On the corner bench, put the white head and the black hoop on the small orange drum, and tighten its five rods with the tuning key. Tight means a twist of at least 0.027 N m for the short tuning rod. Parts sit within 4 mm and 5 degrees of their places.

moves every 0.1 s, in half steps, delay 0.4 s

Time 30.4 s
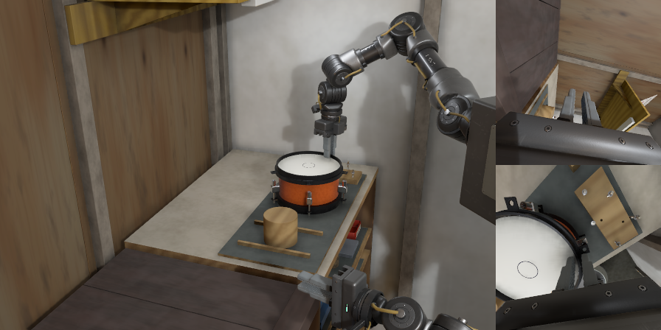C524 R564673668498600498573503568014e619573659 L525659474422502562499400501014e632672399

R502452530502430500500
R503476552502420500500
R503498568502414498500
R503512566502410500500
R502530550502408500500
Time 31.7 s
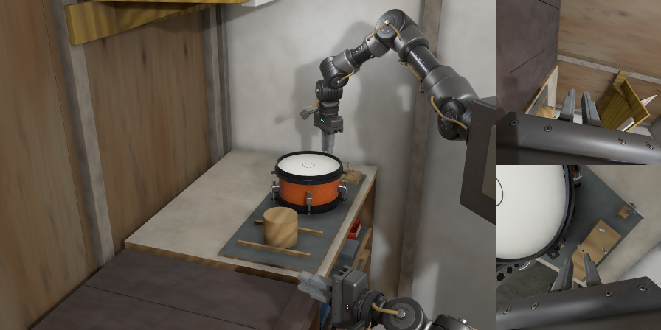C524 R565678685500600499450501587020e608571655 L525659474422502562499400501014e632672399

hold
hold
hold
hold
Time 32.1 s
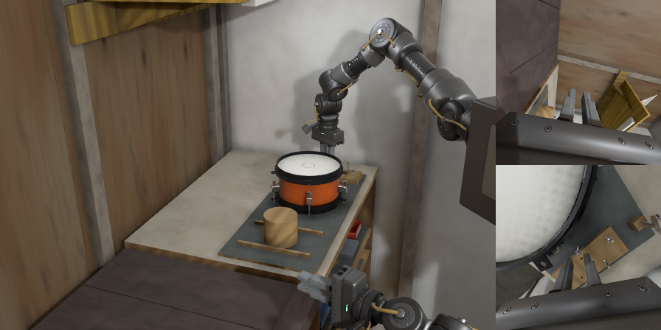C524 R564688685501600500438500579020e605576657 L525659474422502562498400501014e632672399

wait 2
R500510500
R500522500498500500500
R500528500
R500524500
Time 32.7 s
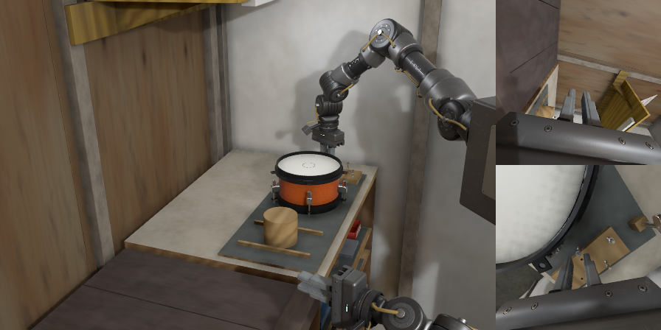C524 R564688685500600500438500579020e606576657 L525659474422502562499400501014e632672399

R500516500
R500506500
hold
hold
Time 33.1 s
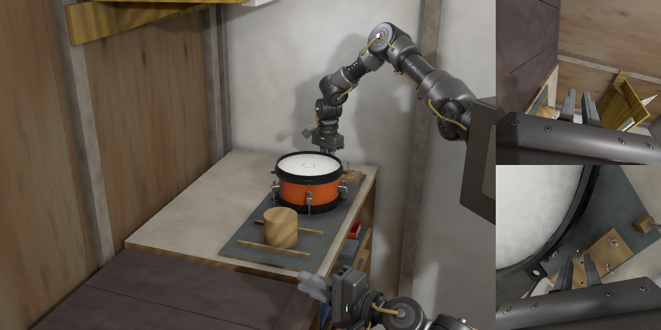C524 R564692685500600499438501579020e605579658 L525659474422502562498400501014e632672399

R500500500500500500480
hold
hold
hold
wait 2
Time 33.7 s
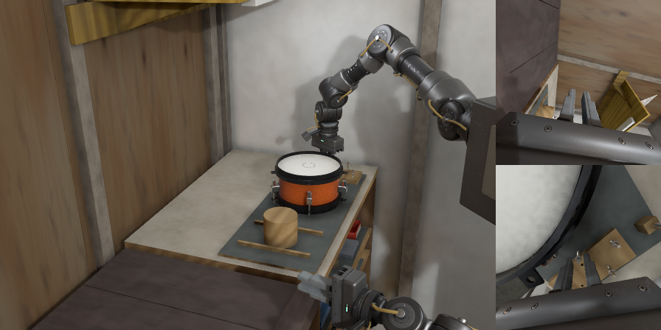C524 R564694685500600499438500579020e604581659 L525659474422502562499400501014e632672399

hold
hold
R500486500
R500468500
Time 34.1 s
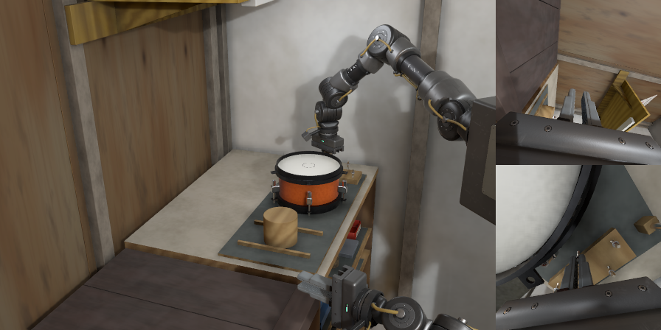C524 R564694685500600499438501579004e604581659 L525659474422502562499400501014e632672399

R500442498
R502420498500498500500
R502398500500488500500
R502388498500478498500
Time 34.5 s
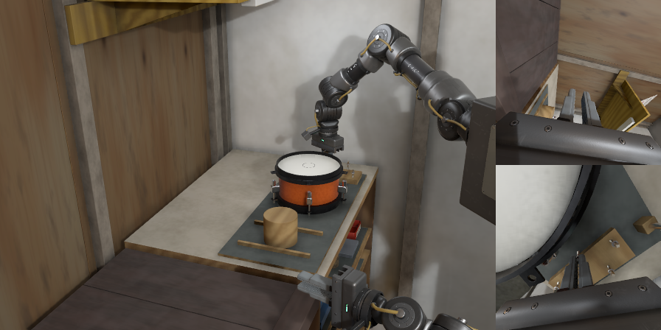C524 R564692685500600499438500579004e605580658 L525659474422502562498400501014e632672399

R499386496500470498500
R496394488500464500500e511432458
R487424459500458500500e507444463
R477456428500456500500
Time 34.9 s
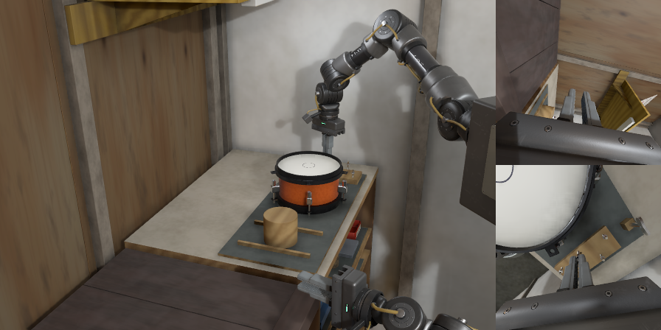C524 R564675685500600500434500575004e607569655 L525659474422502562499400501014e632672399

R468484405500454500500
R464496394500454500500
R463500388498452500500
R463500388498452500500
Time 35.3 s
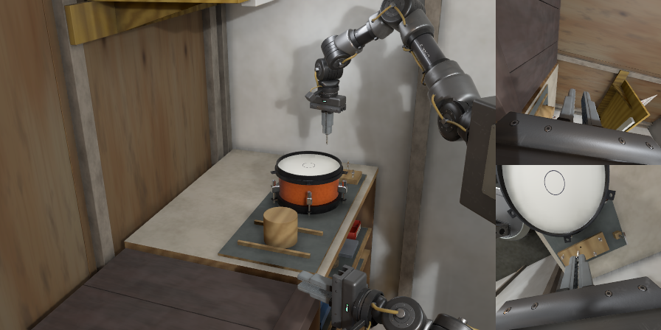C524 R563657680500600500417500555004e610555646 L525659474422502562499400501014e632672399

R463500388500454500500e475488475
R463500388500456500500e476500487
R461500388498458500500e475510497
R464500390498462500500e467510492
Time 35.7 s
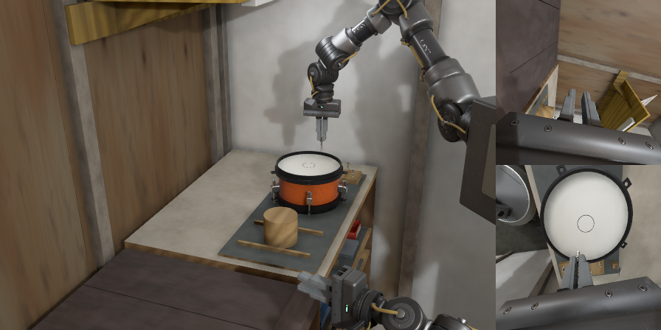C524 R555656658500600500403500525004e606549639 L525659474422502562498400501014e632672399

R467506403500470500500e463518497
R474512421500478500500e463520497
R486518453
R494520483498496500500
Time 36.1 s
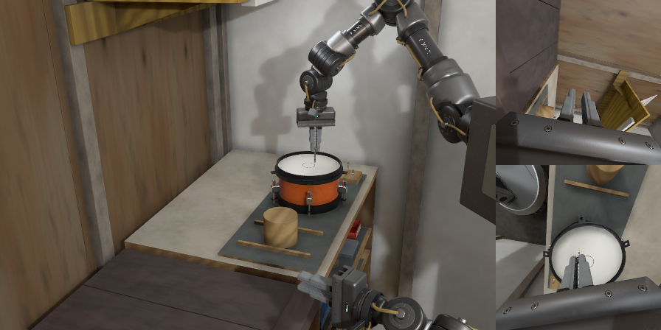C524 R548656635500600500400500494004e601548635 L525659474422502562499400501014e632672399

R500514498
hold
hold
hold
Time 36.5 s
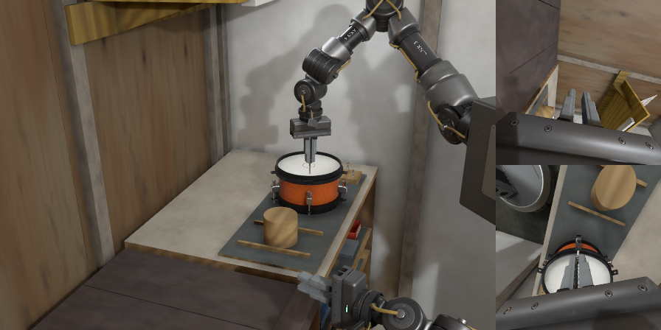C524 R543658621500600501402501481004e594551634 L525659474422502562498400501014e632672399

hold
hold
hold
R500514500
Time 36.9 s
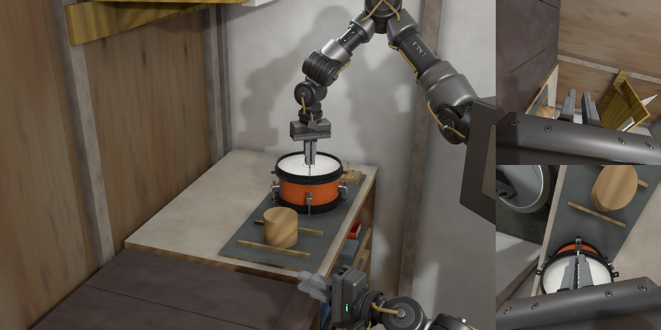C524 R543660622500600500402500481004e593552635 L525659474422502562499400501014e632672399

R500530498
R500532498
R500526500
R500530500
R502538500
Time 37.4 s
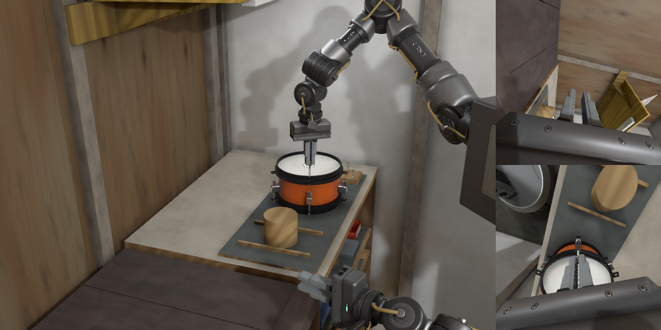C524 R543660622500600500402500481004e593552635 L525659474422502562499400501014e632672399

R500538500
R500530500500504500500
R500516500500522500500
R500506500500544500500
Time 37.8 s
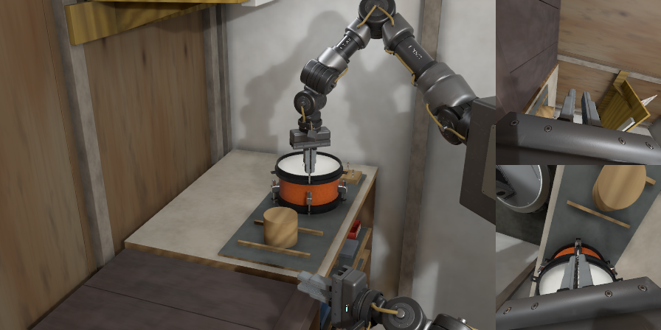C524 R543667621500600500402500481004e589556636 L525659474422502562499400501014e632672399

R500504500500564500500
R500502500500572500500
R500500500500554500500
R500496500500530500500
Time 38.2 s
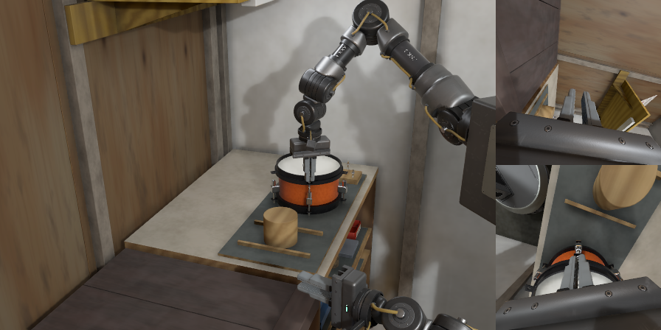C524 R543673621500600500401500486004e587560638 L525659474422502562498400501014e632672399

hold
R500494500
hold
hold
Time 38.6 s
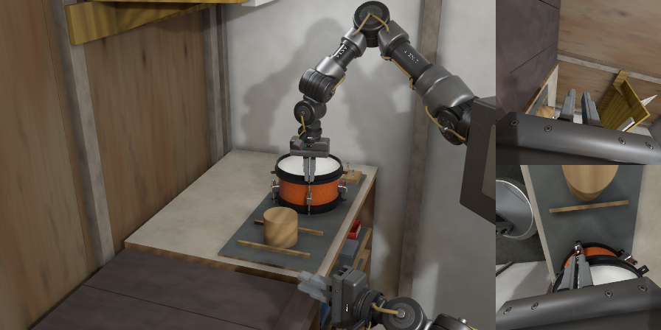C524 R543673621500600500404500528004e587562640 L525659474422502562499400501014e632672399

R500494500500500500512
hold
hold
hold
R502490500
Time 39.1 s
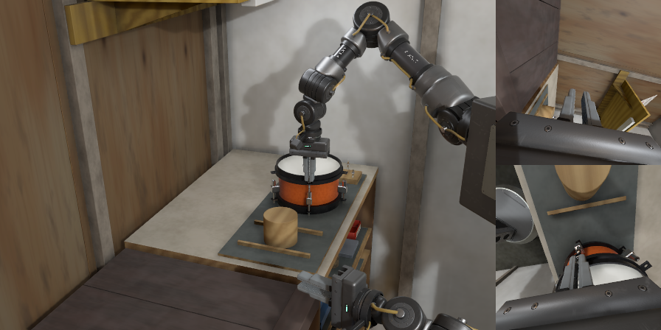C524 R543673621500600500406500533004e588562640 L525659474422502562498400501014e632672399

R502470502500502500500
R503460524500506500504
R508468561502510500500
R510484595500514500500
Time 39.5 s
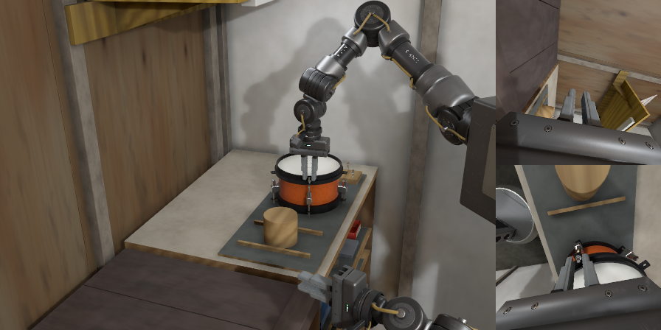C524 R543672621500600500406500533016e588562640 L525659474422502562499400501014e632672399

R513496613500516500500
R511502620500518500500
R511500620502520500500
R513500615502522500500
